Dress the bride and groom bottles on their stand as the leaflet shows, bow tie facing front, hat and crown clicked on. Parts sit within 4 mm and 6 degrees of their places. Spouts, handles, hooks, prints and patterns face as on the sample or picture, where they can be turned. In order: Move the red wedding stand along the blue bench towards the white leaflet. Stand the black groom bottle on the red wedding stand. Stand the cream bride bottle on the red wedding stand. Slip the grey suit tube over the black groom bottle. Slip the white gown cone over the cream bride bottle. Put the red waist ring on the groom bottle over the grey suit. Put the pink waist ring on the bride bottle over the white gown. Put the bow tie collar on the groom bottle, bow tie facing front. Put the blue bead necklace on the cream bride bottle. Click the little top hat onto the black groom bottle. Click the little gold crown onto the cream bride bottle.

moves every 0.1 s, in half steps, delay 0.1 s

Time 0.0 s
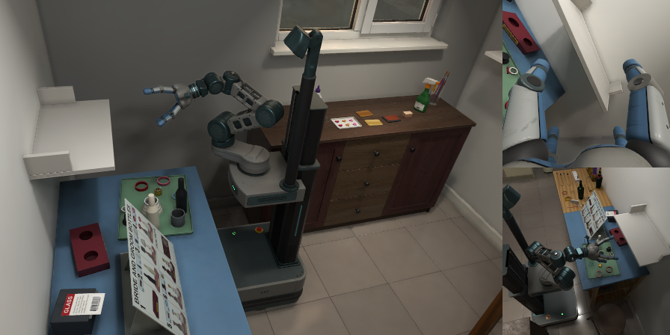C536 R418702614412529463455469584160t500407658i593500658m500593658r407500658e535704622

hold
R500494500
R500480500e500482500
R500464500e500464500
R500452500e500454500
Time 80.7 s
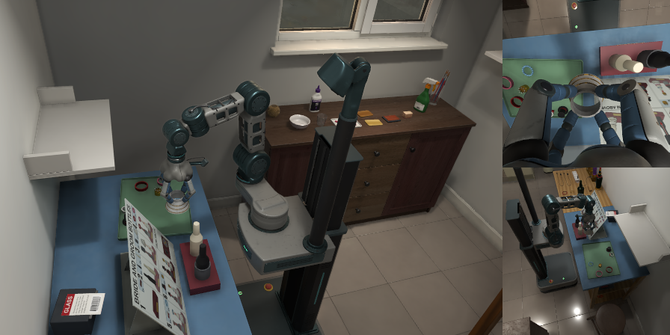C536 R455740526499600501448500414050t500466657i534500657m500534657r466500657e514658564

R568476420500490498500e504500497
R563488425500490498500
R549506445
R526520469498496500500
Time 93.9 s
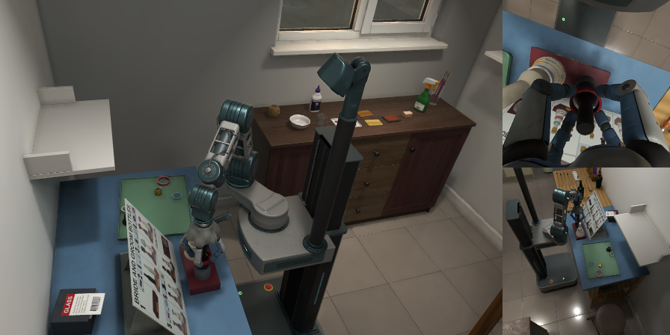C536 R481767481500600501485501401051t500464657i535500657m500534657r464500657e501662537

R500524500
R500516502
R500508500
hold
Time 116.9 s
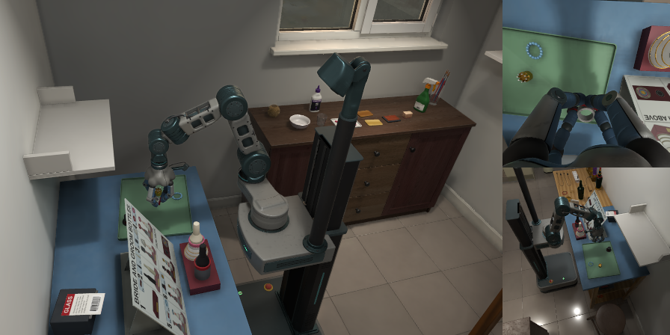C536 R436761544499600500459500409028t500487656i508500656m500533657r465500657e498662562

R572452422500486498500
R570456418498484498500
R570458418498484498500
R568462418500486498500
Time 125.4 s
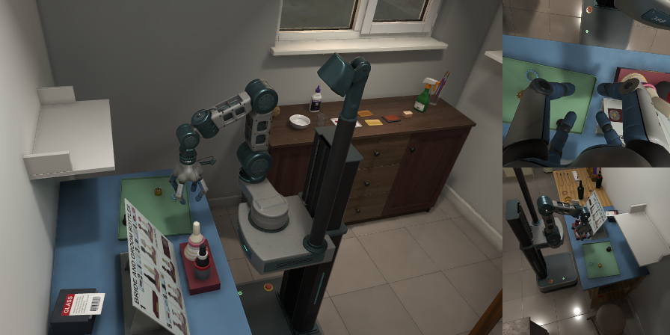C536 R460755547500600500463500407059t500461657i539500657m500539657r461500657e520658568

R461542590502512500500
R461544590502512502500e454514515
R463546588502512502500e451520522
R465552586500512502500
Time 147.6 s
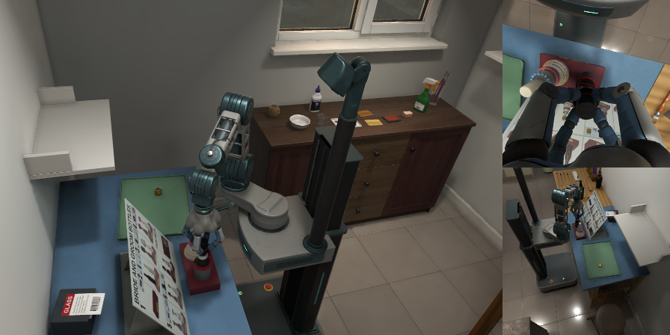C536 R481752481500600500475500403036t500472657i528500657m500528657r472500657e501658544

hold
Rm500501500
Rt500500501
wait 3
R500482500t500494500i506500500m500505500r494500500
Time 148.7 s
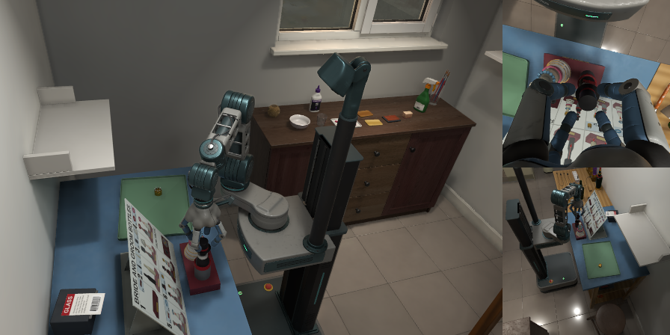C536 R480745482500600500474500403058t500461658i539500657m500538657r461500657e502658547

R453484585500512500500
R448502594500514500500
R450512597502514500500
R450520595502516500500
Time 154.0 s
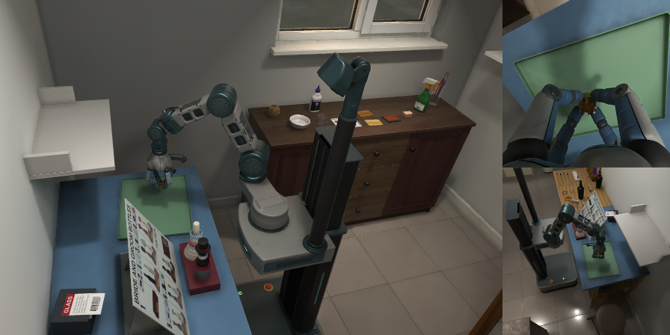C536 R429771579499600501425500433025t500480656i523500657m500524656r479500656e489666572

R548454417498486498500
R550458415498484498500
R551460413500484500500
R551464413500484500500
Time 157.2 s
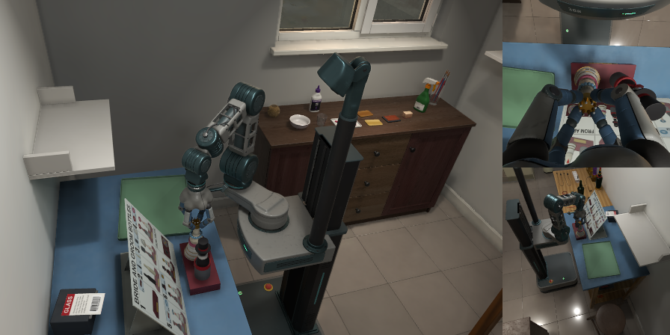C536 R472752506500600500457500410025t500480656i523500657m500523656r479500656e509658561

R500500500
hold
hold
hold
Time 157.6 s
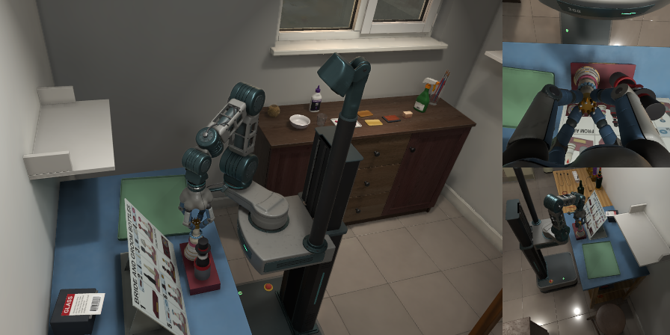C536 R472752506500600500457500410025t500480656i523500657m500523656r479500656e509658561

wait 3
R500506500
R500510500t500521489i464500476m499465478
R500514502m499465478
R500518502m499465478
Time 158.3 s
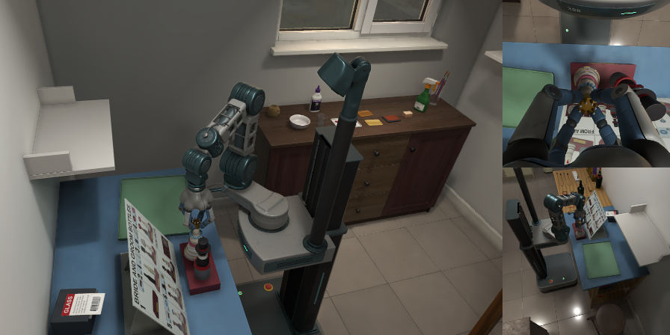C536 R472752506500600500457500410024t500480656i523500657m500523656r479500656e509658561

R500522502m499465478
R500526502t500522487i465500477m500466478r533500478
hold
R498500500
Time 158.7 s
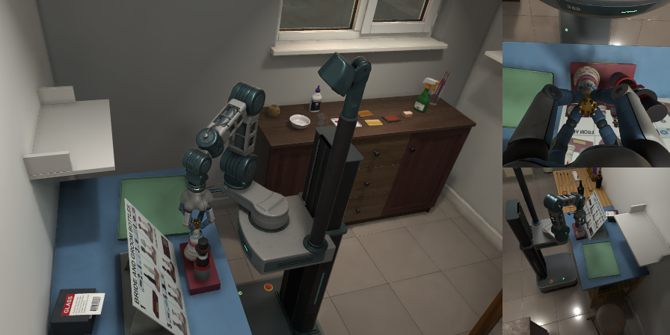C536 R472753506499600499457499410024t500480656i523500656m500523656r479500656e509658561

hold
R498504500500500500500
hold
R500502500
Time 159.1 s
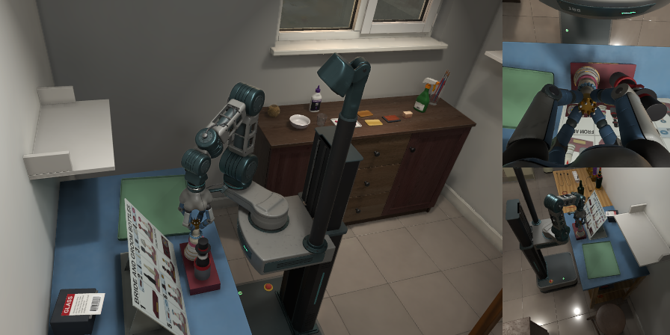C536 R472753506500600500457500410024t500480655i523500656m500523656r479500656e509658561

hold
R500500500
R500496502
R500492500
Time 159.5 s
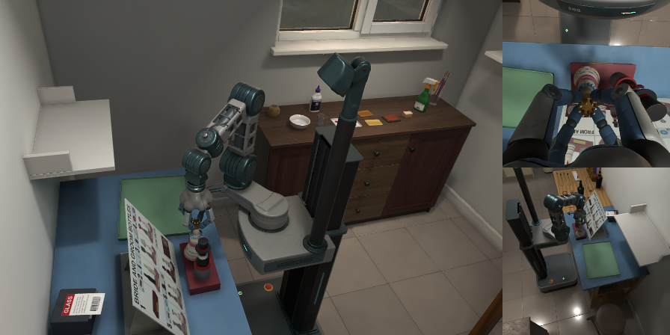C536 R472753506500600500457500410024t500480655i523500656m500523656r480500656e509658561

hold
hold
hold
R500502500
R500504500
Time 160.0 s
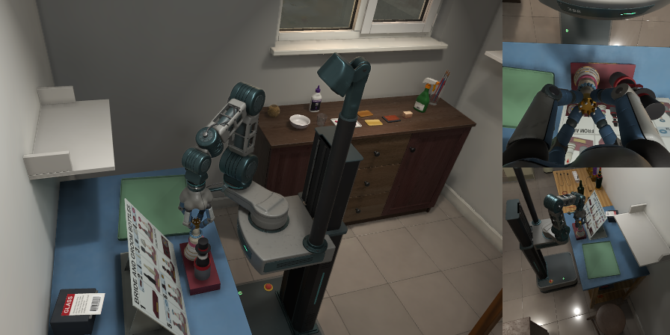C536 R472752506500600500457500410024t500480655i523500656m500523656r480500656e509658561

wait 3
Rt500511495i481500491m500481491r518500491
Rt500501500i499500500m500500501r501500500
Rt500498500i502500500m500502500r498500500
Rt500496499i504500499m500504499r496500499
Rt500490500i509500500m500509499r489500500
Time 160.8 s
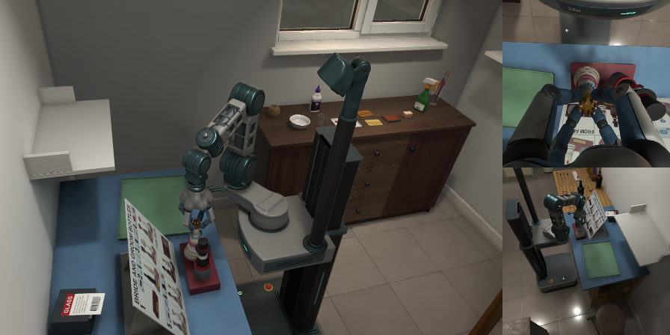C536 R472752506500600500457500410029t500478656i525500657m500526658r478500657e509658561

Rt500488501i510500500m500510500r488500500
Rt500492502i507500501m500506501r491500501
Rt500496501
hold
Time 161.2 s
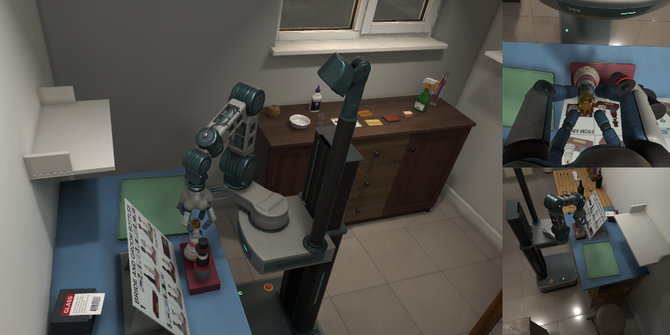C536 R472752506500600500457500410049t500466657i534500657m500534657r466500657e509658561

hold
R500484502t500488500i512500500m500512500r487500500
R504466502498500500500t500480500i520500500m500521500r479500500
R516444504487500505500m500518500r482500500
R531432508477500509500
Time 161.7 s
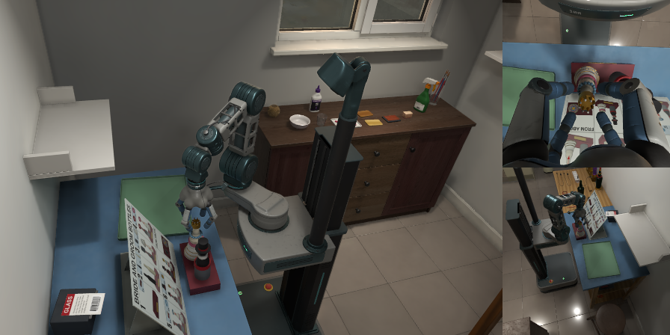C536 R472749506500600499457499410071t500454657i545500658m500544658r455500657e510658563

R543432513471500511500
R547438514469500510500m500502500
R547442512468500512500
R551446512466500512500
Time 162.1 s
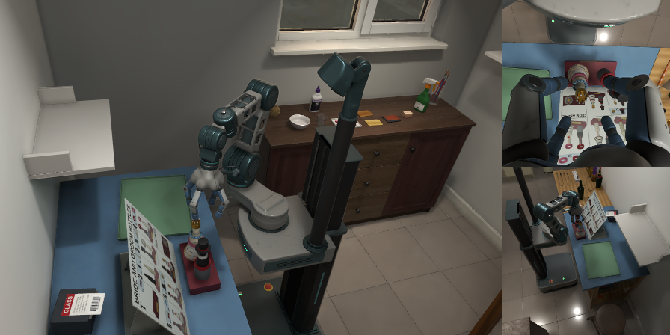C536 R480735508492598480458478412090t500445657i555500657m500555658r445500657e524663582

R553450512467500510500e584540573
R555450513467498510500e600534552
R559450513469498510500e617532534
R559454511473500511500e605536529
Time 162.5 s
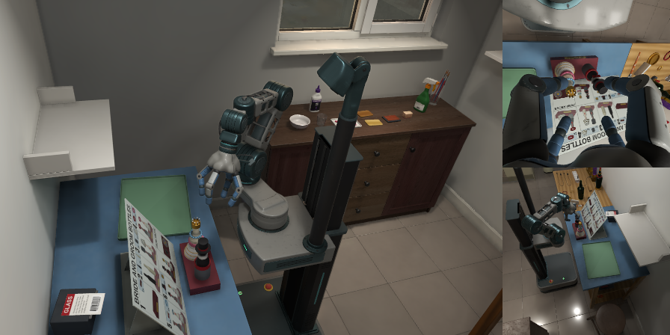C536 R491723511483589457461454420090t500445657i555500657m500555658r445500657e541671598

R551466508479500508500e570540523
R538476505488500503500e534532520
R516490500494498499500e507520511
R506498497e493510505
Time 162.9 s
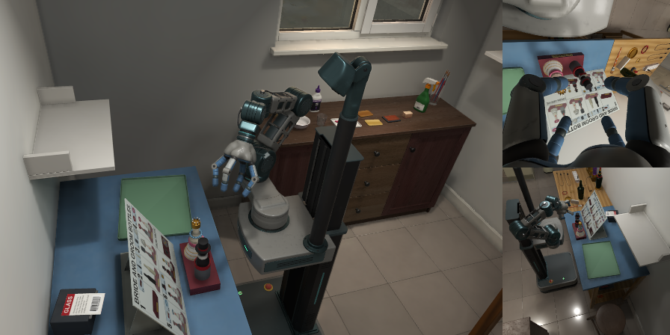C536 R501715513477579444464439429090t500445657i555500657m500555658r445500657e558679604

Re494502503
hold
hold
hold
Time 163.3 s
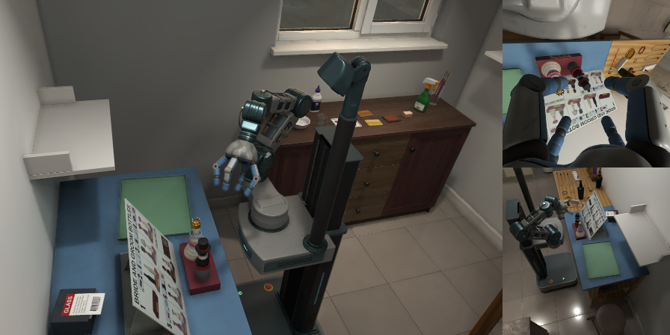C536 R502715512478579443465439429090t500445657i555500657m500555658r445500657e558680604

hold
hold
hold
hold
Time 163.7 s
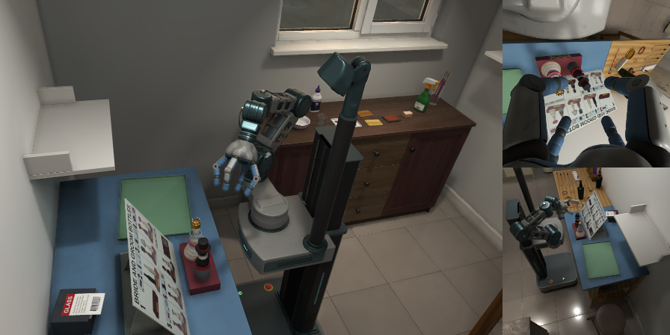C536 R502715512478579443464439429090t500445657i555500657m500555658r445500657e557680604

hold
hold
hold
hold
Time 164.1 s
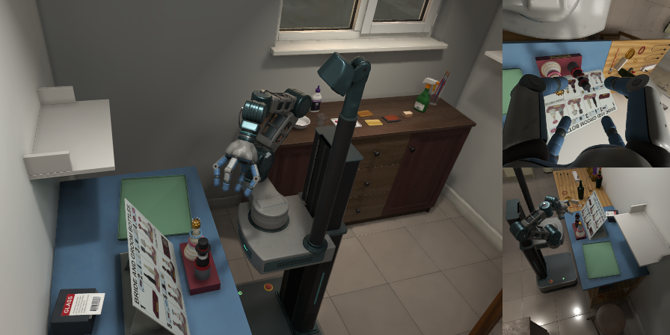C536 R502715512478579443464439429090t500445657i555500657m500555658r445500657e557680604

done
